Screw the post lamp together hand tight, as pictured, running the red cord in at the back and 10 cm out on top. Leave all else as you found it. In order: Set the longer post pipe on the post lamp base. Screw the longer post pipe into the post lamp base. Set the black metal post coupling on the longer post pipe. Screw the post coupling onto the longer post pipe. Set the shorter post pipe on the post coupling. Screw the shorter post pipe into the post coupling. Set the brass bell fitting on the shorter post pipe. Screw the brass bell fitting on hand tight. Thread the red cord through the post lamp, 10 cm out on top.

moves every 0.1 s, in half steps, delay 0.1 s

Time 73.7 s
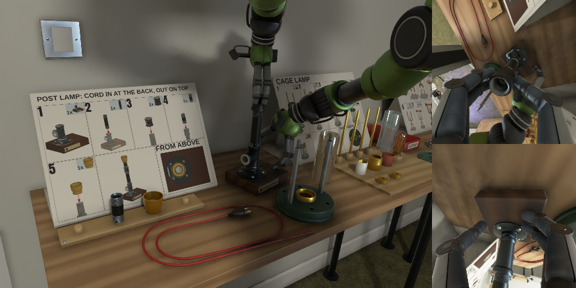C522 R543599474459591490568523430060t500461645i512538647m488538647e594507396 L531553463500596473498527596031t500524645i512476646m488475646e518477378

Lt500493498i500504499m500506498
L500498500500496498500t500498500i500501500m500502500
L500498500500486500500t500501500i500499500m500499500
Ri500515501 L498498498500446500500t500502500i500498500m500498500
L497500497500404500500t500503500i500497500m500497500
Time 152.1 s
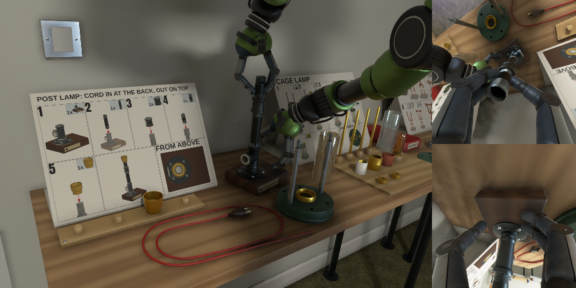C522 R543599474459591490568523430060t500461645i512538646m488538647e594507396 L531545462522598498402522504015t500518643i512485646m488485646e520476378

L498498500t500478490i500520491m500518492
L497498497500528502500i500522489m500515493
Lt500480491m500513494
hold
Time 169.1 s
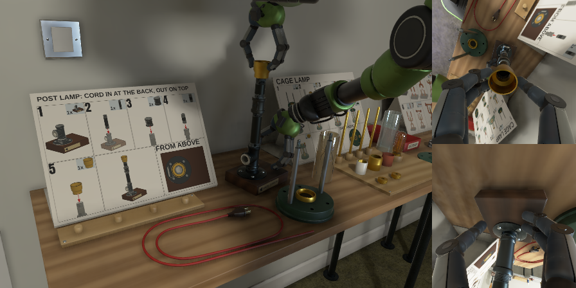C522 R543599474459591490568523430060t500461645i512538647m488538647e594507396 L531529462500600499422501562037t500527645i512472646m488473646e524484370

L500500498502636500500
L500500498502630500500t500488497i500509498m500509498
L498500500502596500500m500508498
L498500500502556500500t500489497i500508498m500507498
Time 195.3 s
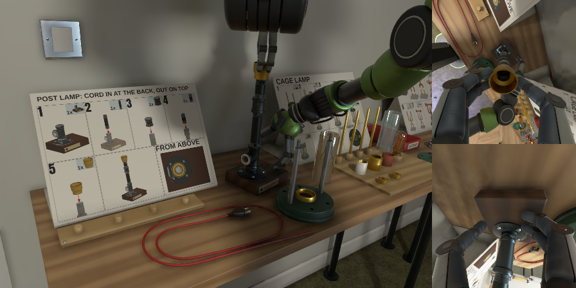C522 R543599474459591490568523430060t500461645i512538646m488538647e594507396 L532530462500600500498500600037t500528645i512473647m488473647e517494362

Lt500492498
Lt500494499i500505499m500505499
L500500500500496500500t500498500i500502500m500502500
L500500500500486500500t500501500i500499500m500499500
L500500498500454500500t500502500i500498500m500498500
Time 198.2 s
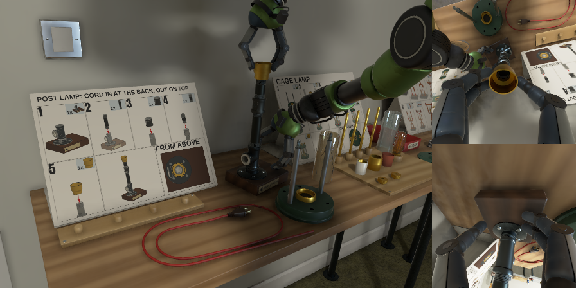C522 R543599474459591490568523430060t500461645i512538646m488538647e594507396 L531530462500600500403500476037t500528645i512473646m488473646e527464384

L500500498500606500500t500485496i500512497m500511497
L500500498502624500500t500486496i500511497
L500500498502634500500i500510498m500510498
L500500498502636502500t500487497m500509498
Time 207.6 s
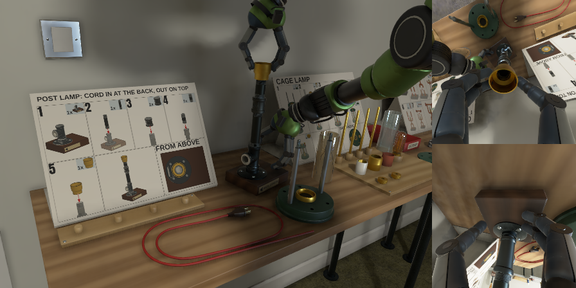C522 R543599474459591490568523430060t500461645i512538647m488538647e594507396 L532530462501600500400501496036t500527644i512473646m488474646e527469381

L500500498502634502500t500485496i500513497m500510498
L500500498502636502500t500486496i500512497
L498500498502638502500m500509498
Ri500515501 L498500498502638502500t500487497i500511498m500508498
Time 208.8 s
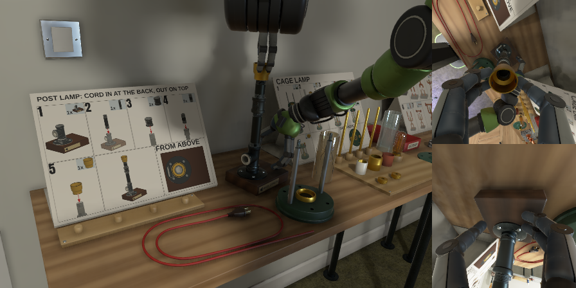C522 R543599474459591490568523430059t500461645i512538646m488538647e594507396 L532530462500600500498500600037t500528645i512472646m488474646e517494362

Lt500493498i500506499m500505499
L498500500500496500500t500498500i500502500m500502500
L498500500500488500500t500501500i500499500m500499500
L500500498500454500500t500502500i500498500m500498500
L500500498500416500500t500503500i500497500m500497500
L500500498500388500500t500504500i500496500m500497500
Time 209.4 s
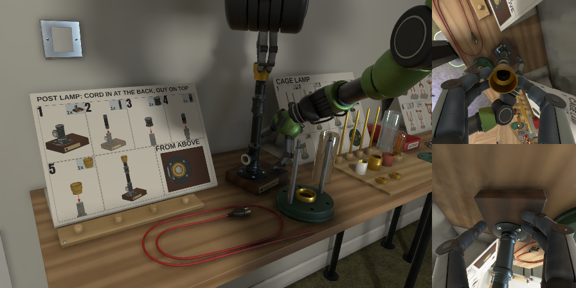C522 R543599474459591490568523430059t500461645i512538646m488538647e594507396 L532530462500600500491500600041t500530645i512471647m488472646e517494362

L500498500500374500500i500497500
L500500500500368502500m500498500
L498498502500366502500m500498500
Ri500515502 L500498502500366502500t500501500
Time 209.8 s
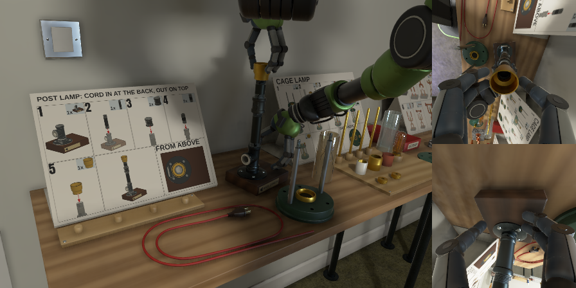C522 R543599474459591490568523430060t500461645i512538646m488538647e594507396 L532530462501600499434501575047t500533645i512467647m488469646e522489367

L498498500500366502500
L498498500500366502500m500499500
L498496498500372502500
L495496497499406504500
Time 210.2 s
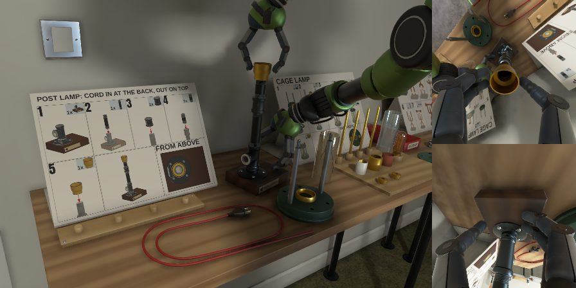C522 R543599474459591490568523430060t500461645i512538646m488538647e594507396 L532530462502600500401502513049t500534645i512467647m488468646e526476377

L495496497499444504500
hold
L498498498500492500500
hold
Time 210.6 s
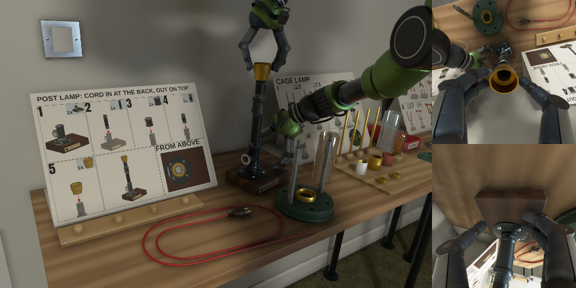C522 R543599474459591490568523430060t500461645i512538646m488538647e594507396 L532530462500600500404500473049t500534645i512467647m488467646e527463384

hold
Lt500496500i500504500m500504500
L500500498500502500500t500495500i500505500m500505500
L500500498500504500500t500495500i500505500
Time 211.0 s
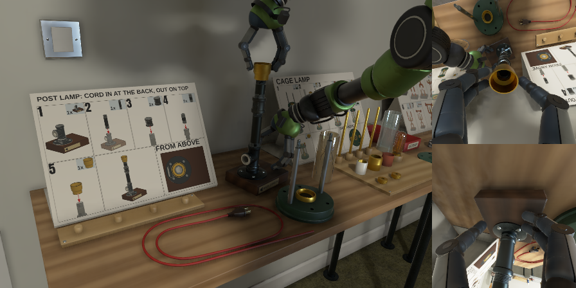C522 R543599474459591490568523430060t500461645i512538646m488538647e594507396 L532530462500600500404500472046t500532645i512469647m488469646e527463384

Lm500502500
L500500498500506500500t500490497i500508498m500507498
L500500498500512500500t500482494i500513496m500513496
L500500500500540500500t500482494i500513496m500514496
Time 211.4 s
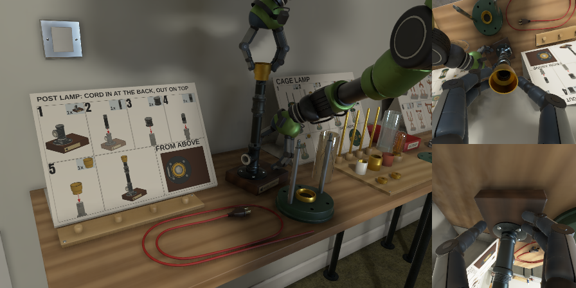C522 R543599474459591490568523430060t500461645i512538646m488538647e594507396 L532530462500600500403500474038t500528645i512473646m488472646e527464384

L500500500500574498500t500483495i500513497m500513497
L500498498500606500500t500484496i500512497
Ri500515503 L500498498502624500500t500485496m500512498
L500498498502634502500t500486496i500511497m500511497
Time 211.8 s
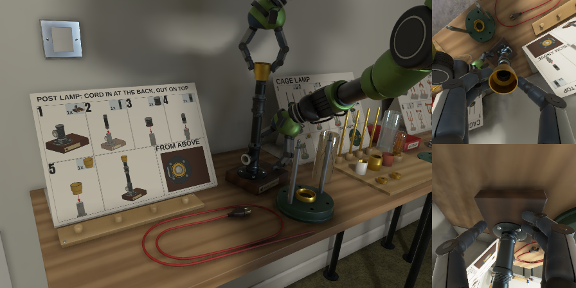C522 R543599474459591490568523430060t500461645i512538646m488538647e594507396 L532530462501600499401501512037t500528645i512474646m488473646e526473378

L500500498502636502500m500510498
Ri500515502 L500500498502638502500t500487497i500510498
L500500500502638502500i500509498
L500500500502638500500m500509498
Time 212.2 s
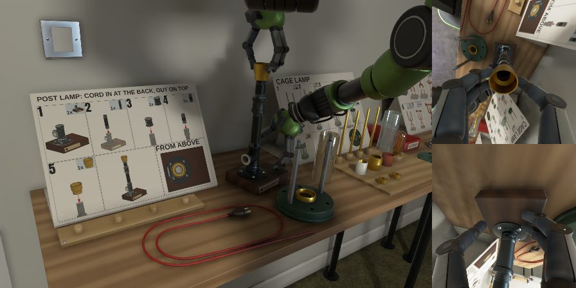C522 R543599474459591490568523430060t500461645i512538647m488538647e594507396 L532530462501600499434501575037t500528645i512474646m488473646e523487368

L500498500502630500500t500488497
Ri500515501 L498498500504596499500i500508498
L498498500504558499500m500508498
hold
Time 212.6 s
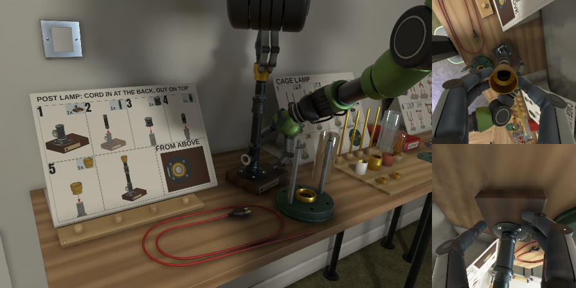C522 R543599474459591490568523430060t500461645i512538647m488538647e594507396 L532530462500600499491501600037t500528645i512474646m488473646e518493363

Lt500489497
hold
hold
L500500500500496500500t500491498i500506499m500506499
L500500500500486500500t500497500i500502500m500502500
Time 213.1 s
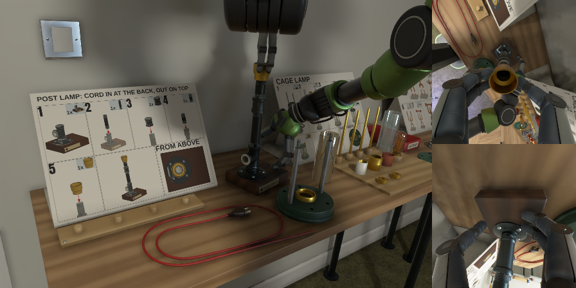C522 R543599474459591490568523430060t500461645i512538647m488538647e594507396 L532530462500600500499500600037t500528645i512474646m488473646e517494362

L500500500500452500500t500501500i500499500m500499500
L500500498500416500500t500502500i500498500m500498500
L498500498500388500500t500503500i500497500m500497500
L498498500500374500500t500503500i500496500m500497500
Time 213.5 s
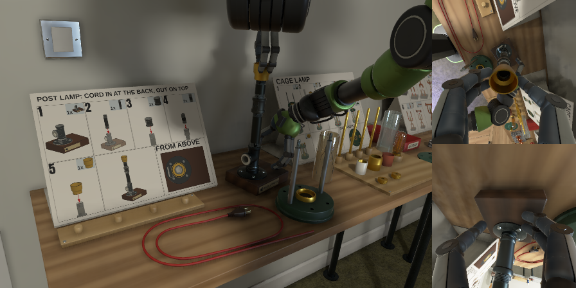C522 R543599474459591490568523430060t500461645i512538647m488538647e594507396 L532530462500600500479501598041t500530645i512472647m488471646e518493363

L500498500500368502500m500497500
Ri500514501 L500498502500366502500t500502500
L500498502500366502500t500501500i500498500
L498498502500366502500m500499500
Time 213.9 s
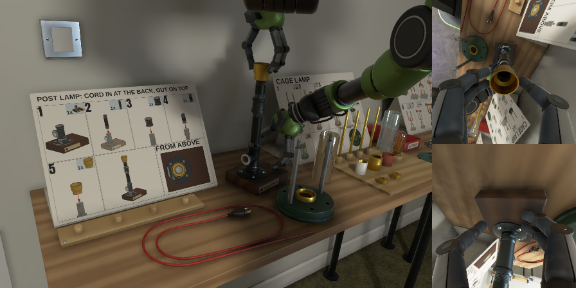C522 R543599474459591490568523430060t500461645i512538647m488538647e594507396 L532530462501600499422502562047t500533645i512469647m488468646e523486369

L498498500500366502500m500499500
L498498498500372502500
L495496497498406502500
L495496497498444502500
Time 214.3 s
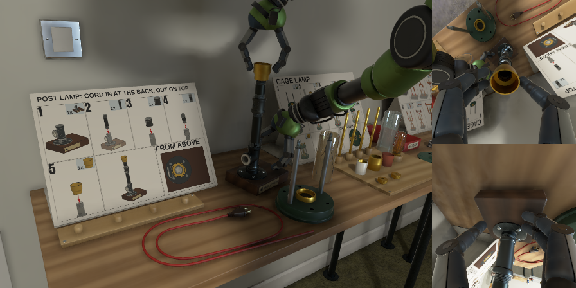C522 R543599474459591490568523430060t500461645i512538646m488538647e594507396 L532531462502600500400502496048t500533645i512467647m488468646e527472379

hold
hold
hold
hold
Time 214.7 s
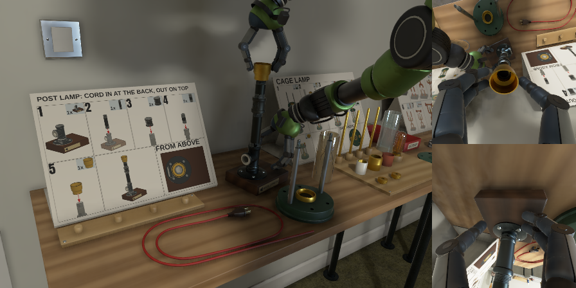C522 R543599474459591490568523430060t500461645i512538646m488538647e594507396 L532530462500600500404500472049t500534645i512467647m488468646e527463384

L498500498500502500500t500496500i500504500m500504500
Li500505500m500505500
L498500498500504500500t500495500i500505500
L500498498500504500500
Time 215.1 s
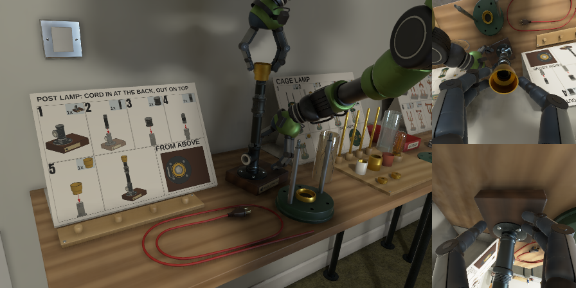C522 R543599474459591490568523430060t500461645i512538646m488538647e594507396 L532530462500600500404500472043t500531645i512470647m488470646e527463384

L500498498500506500500t500489497i500509498m500508498
L500500500500512500500t500481494i500515496m500514496
L500500500500540500500t500481494i500515496m500514496
L500500500500574500500t500483495m500513497
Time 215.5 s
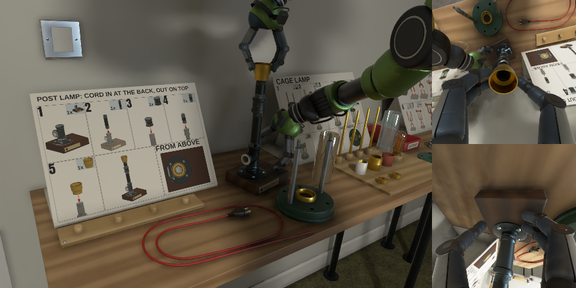C522 R543599474459591490568523430060t500461645i512538646m488538647e594507396 L532530462500600500403500475037t500528645i512473646m488473646e527464383

L500500498502606500500t500485496i500512497m500511498
L500500498502624500500t500486496i500511497m500510498
L500500498502632502500t500487497i500510498m500509498
L500500498502636502500t500489497i500509498m500508498
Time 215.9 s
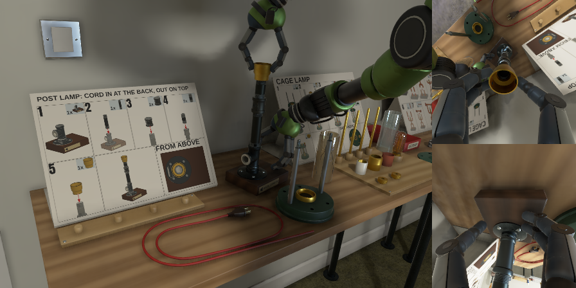C522 R543599474459591490568523430060t500461645i512538646m488538647e594507396 L532530462501600500402502521036t500527645i512473646m488474646e526478376

L500500498502638502500t500489498
L498500498502638502500t500490498i500508498m500507498
Ri500514502 L498500500502638502500
L500500500504630499500
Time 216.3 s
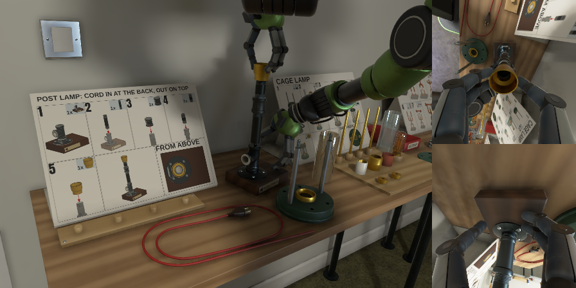C522 R543599474459591490568523430060t500461645i512538646m488538647e594507396 L532530462501600499441501581037t500528645i512473646m488474646e522490366

L498500500504596499500t500490498m500506499
L498498500504558499500i500507498
hold
hold
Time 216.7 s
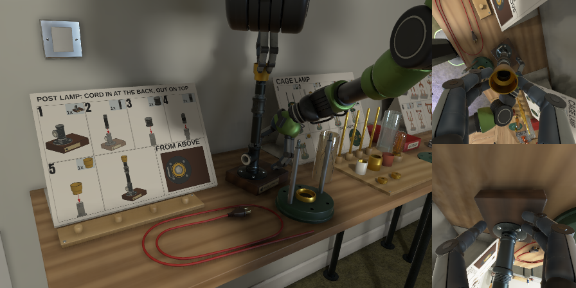C522 R543599474459591490568523430060t500461645i512538646m488538647e594507396 L532530462500600500494500600037t500528645i512473646m488473646e517494362

L500500500
hold
Lt500494499i500505499m500505499
L500500500500496500500t500498500i500502500m500502500
L498500498500486500500t500501500i500499500m500499500
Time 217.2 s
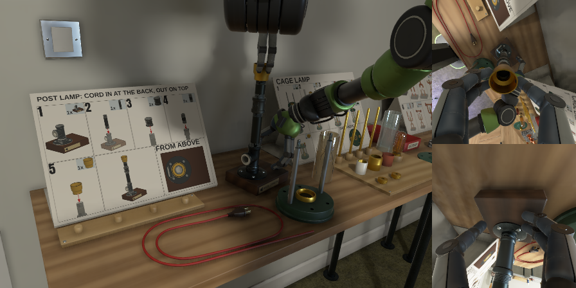C522 R543599474459591490568523430060t500461645i512538646m488538647e594507396 L532530462500600500499500600038t500528645i512473646m488473646e517494362

L498500498500452500500t500502500i500498500m500498500
Ri500515503 L500500498500416500500t500503500i500497500m500497500
L500500500500388500500t500504500i500496500m500496500
L500498500500374500500
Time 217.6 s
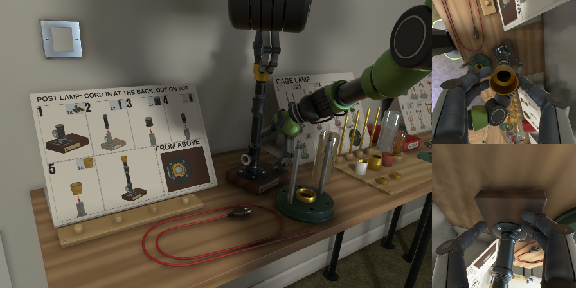C522 R543599474459591490568523430060t500461645i512538647m488538647e594507396 L532530462500600500472500596043t500531645i512470647m488471647e518493362

L500498502500368500500
L498498502500366502500m500498500
L498498502500366502500i500499500
Ri500515501 L498498500500366502500
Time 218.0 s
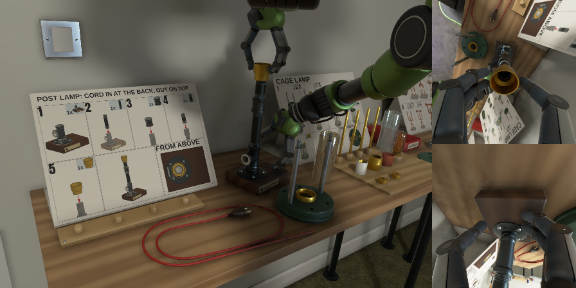C522 R543599474459591490568523430060t500461645i512538647m488538647e594507396 L532531462501600499417502555048t500533645i512468647m488468647e523486369

L498498500500366502500
L498498500500372502500
L496496499498406502500
L495496497498444502500
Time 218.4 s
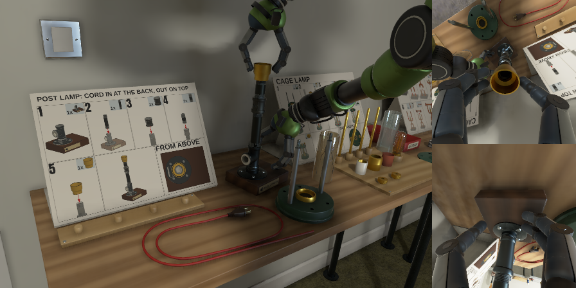C522 R543599474459591490568523430060t500461645i512538647m488538647e594507396 L532531462501600500401501488049t500534645i512468647m488467647e527472379

hold
hold
hold
Ri500514501
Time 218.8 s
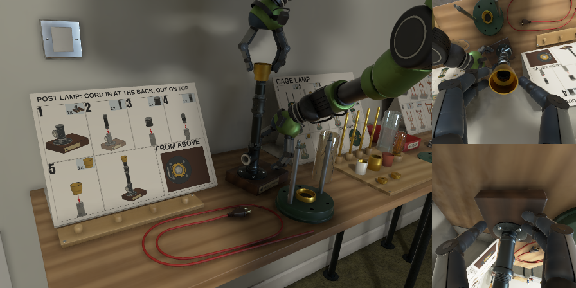C522 R543599474459591490568523430060t500461645i512538647m488538647e594507396 L532530462500600500404500472049t500534645i512467647m488467647e527463384

Lt500496500i500504500m500504500
L498500498500502500500t500495500i500505500m500505500
Lt500495500i500505500m500505500
L498500498500504500500i500502500m500502500
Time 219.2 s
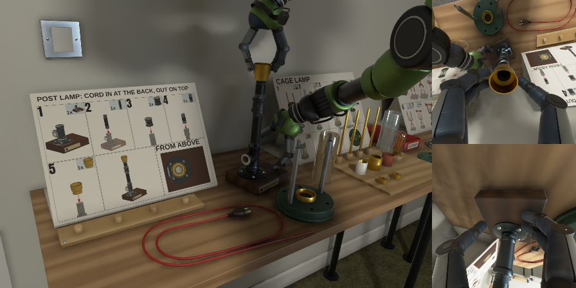C522 R543599474459591490568523430060t500461645i512538646m488538647e594507396 L531530462500600500404500472042t500530646i512471647m488470647e527463384

L500498500500504500500t500490497i500507498m500507498
L500500500500506500500t500484495i500513497m500512497
L500500500500510500500t500483494i500513496m500513496
L500498500500540500500t500484495i500514497m500513497
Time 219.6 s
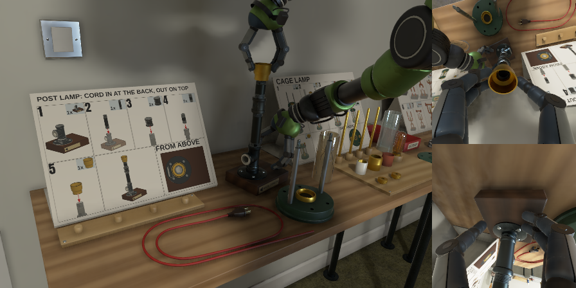C522 R543599474459591490568523430060t500461645i512538646m488538647e594507396 L531530462500600500403500474038t500528645i512472646m488473646e527464384

L500498500502576500500t500485496i500513497m500512497
L500498498502606500500t500486496m500511498
L500498498502624502500i500512497m500510498
Ri500514502 L500498498500632502500t500487497i500511498
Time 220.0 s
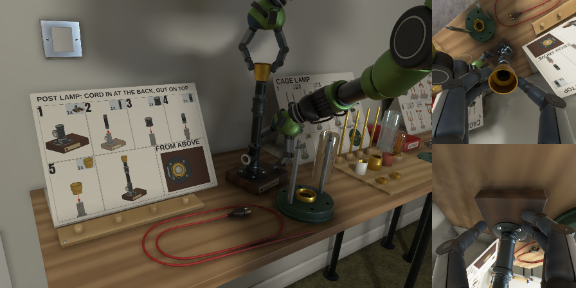C522 R543599474459591490568523430060t500461645i512538646m488538647e594507396 L532530462501600500401501513037t500528645i512473646m488473646e526474378

L500498498500636502500m500509498
L500498498502638502500t500488497i500510498
L500500498502638502500m500508498
L498500498504638501500t500489497i500509497m500507498
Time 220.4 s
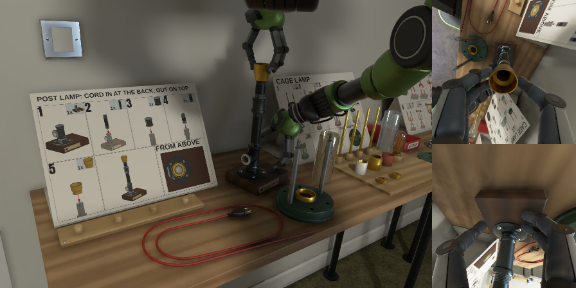C522 R543599474459591490568523430060t500461645i512538646m488538647e594507396 L532530462501600499434501575038t500528645i512473647m488473646e523487368

L498498500504630499500i500508498
L498498500504596499500t500490498
Lt500489497
Ri500514502 L498498500502526500500i500509498
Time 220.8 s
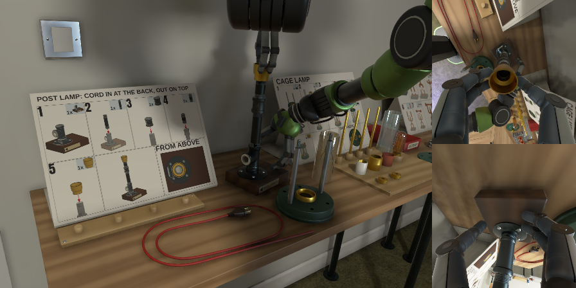C522 R543599474459591490568523430060t500461645i512538646m488538647e594507396 L532530462500600500492500600038t500528645i512473646m488473646e518494362

hold
hold
hold
hold
L498498498500496500500t500492498i500507498m500505499
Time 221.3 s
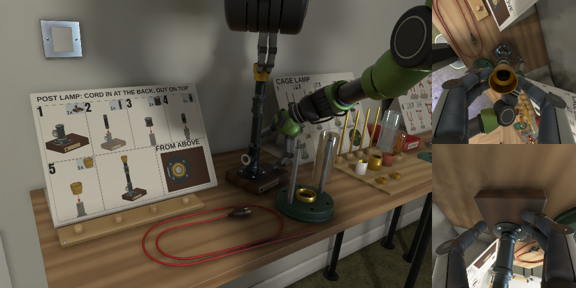C522 R543599474459591490568523430059t500461645i512538646m488538647e594507396 L532530462500600500498500600038t500528645i512473647m488473646e517494362

L498498498500486500500t500497500i500502500m500502500
L498500498500452500500t500501500i500499500m500499500
L498500498500414500500t500502500i500498500m500498500
L500500498500384500500t500503500i500497500m500497500
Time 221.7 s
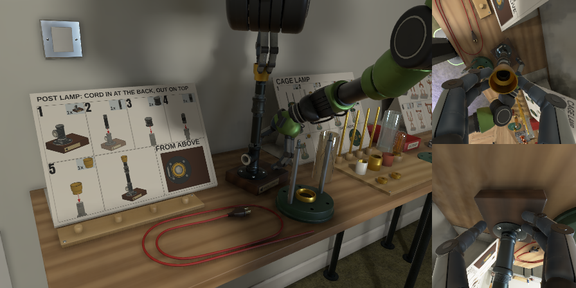C522 R543599474459591490568523430060t500461645i512538646m488538647e594507396 L532530462500600500485500599041t500530645i512472647m488472647e518494362

L500498500500368500500t500503500i500496500m500497500
L500498500500362502500
L500498502502360502500
L500498502502360502500m500498500
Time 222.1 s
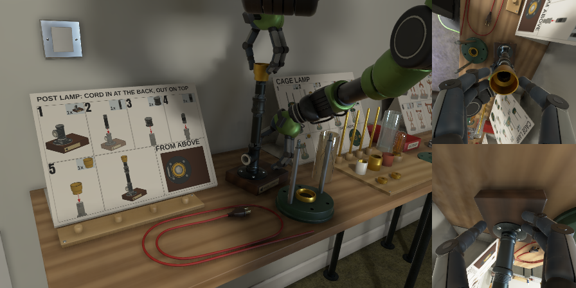C522 R543599474459591490568523430060t500461645i512538646m488538647e594507396 L532531462501600499425502567047t500533645i512468647m488469647e522488367

L498498500500362502500t500501500i500499500
L496498501500370502500
L496498499498380502500
L496496499498400502500
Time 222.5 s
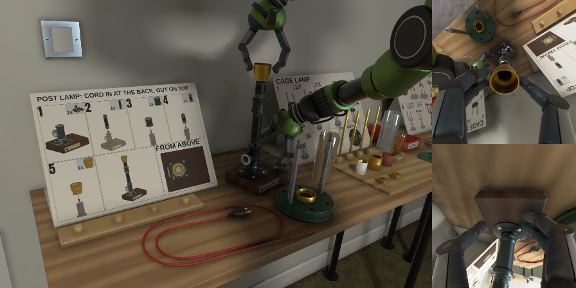C522 R543599474459591490568523430060t500461645i512538646m488538647e594507396 L532531462501600500400501500049t500533645i512467647m488467647e526475377

Ri500515503 L495496497498434502500
hold
hold
hold
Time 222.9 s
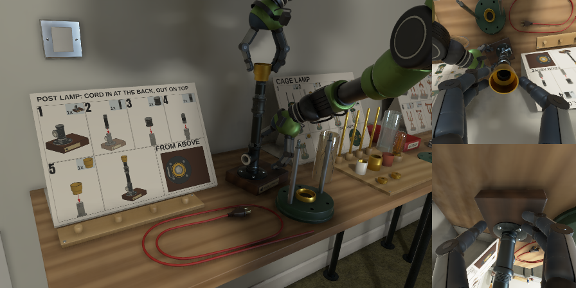C522 R543599474459591490568523430060t500461645i512538647m488538647e594507396 L532530462500600500406500465049t500534645i512467647m488467647e527460386

hold
Ri500515501
Lt500495500i500505500m500505500
L500500498500502500500
L500500498500504500500i500505500m500505500
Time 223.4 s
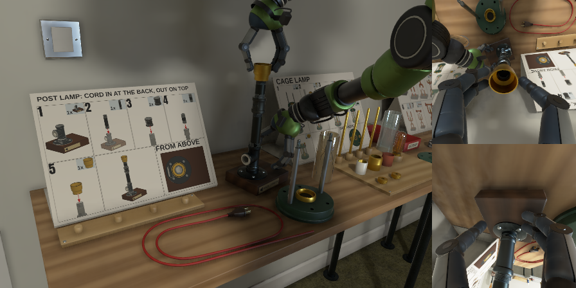C522 R543599474459591490568523430060t500461645i512538647m488538647e594507396 L531530462500600500407500464047t500533645i512468647m488468647e527458386

Li500501500m500501500
Ri500514501 L500500498500504500500t500490497i500508498m500507498
L500500498500504500500t500479493i500516495m500516495
L500500500500522500500t500472489i500522493m500522493
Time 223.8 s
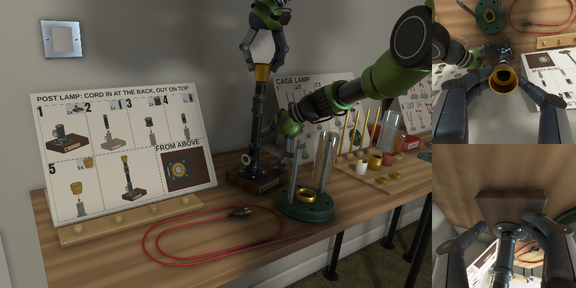C522 R543599474459591490568523430060t500461645i512538647m488538647e594507396 L532530462500600500406500466039t500529645i512472647m488472646e527459386

L500498500500554500500t500475491i500520494m500520494
L500498500502588500500t500476491
L500498498502616500500t500477492i500518495m500517495
L500498498502632500500t500478492
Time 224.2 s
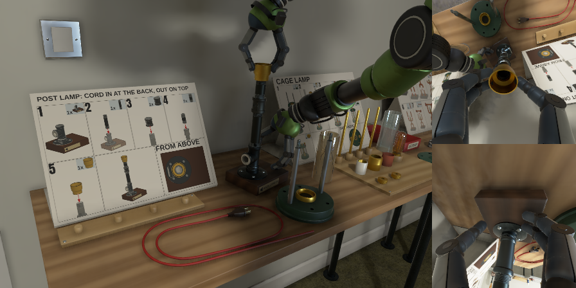C522 R543599474459591490568523430060t500461645i512539646m488538647e594507396 L532531462501600500401501487036t500527644i512474646m488474646e527468381

L499498496500642502500t500478493m500515496
L496498493501628504500t500481494m500511497
L492500490501590506500t500485496i500519495m500506498
L490500490501552504500t500489497i500517496m500500499
